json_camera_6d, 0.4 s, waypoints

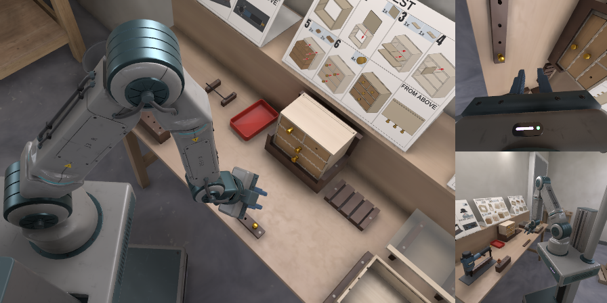R 80 122 997, 57 26 78, 35 -93 5, 25. Base. Camera 1030, 4 -51 -86
{"arm": {"position": [0.080, 0.122, 0.997], "rotation": [-0.739, -0.249, 0.626, 0.355, -0.934, 0.047], "gripper": 0.025}, "base": [0.000, 0.000, 0.000]}

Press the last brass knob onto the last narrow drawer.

{"arm": {"position": [0.073, 0.179, 1.024], "rotation": [-0.877, 0.192, 0.441, 0.046, -0.879, 0.474], "gripper": 0.025}, "base": [0.000, 0.000, 0.000]}
